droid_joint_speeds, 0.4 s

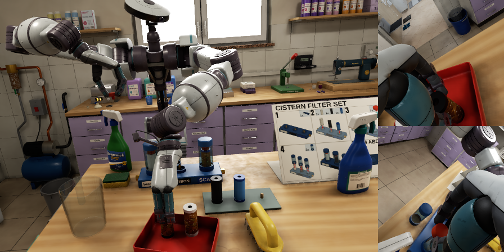R joints 136 54 -109 109 139 -62 -62, 586 -126 353, 5 9 -100, -24 97 7, 21, tips 21 35 153, 30 77 155, 6 75 154. L joints 106 19 -107 56 68 -48 54, 988 83 77, 0 -1 -100, -100 -3 0, 27, tips 20 -32 153, 30 -81 154, 6 -78 154. Torso joints 512. Base. Camera 1613 166 522, -95 0 -31, 2 100 -7

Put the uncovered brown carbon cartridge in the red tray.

[0.00, 0.00, 0.00, 0.00, 0.00, 0.00, 0.00, 0.95, 0.000, 0.000, 0.000, 0.000, 0.000, 0.000, 0.000, 0.000, 0.000, 0.00, 0.00, 0.00, 0.01, 0.00, 0.00, 0.00, 0.78, -0.004, 0.045, 0.010, 0.003, -0.032, 0.007, 0.001, -0.016, 0.006, 0.000, 0.000, 0.000, 0.000]
